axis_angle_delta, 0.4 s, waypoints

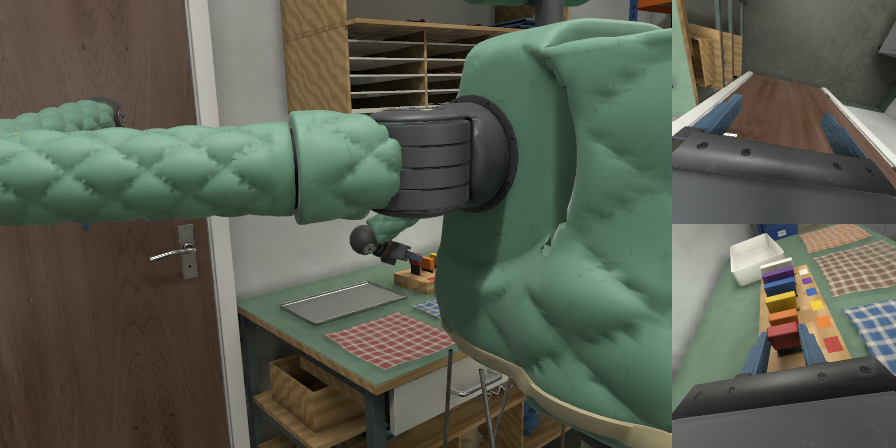R 820 -404 899, 2 -91 -42, -100 -2 0, 39. L 755 467 1159, 0 0 -100, 0 100 0, 110. Base. Camera -430 707 1346, 82 -54 -19, -56 -83 -6

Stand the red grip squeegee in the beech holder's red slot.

right position: 0.0 0.0 -0.6; gripper: 0.1
left position: 0.0 0.0 0.0; rotation: 0.63 -0.77 0.00 0.1
base: 0.0 0.0 0.0
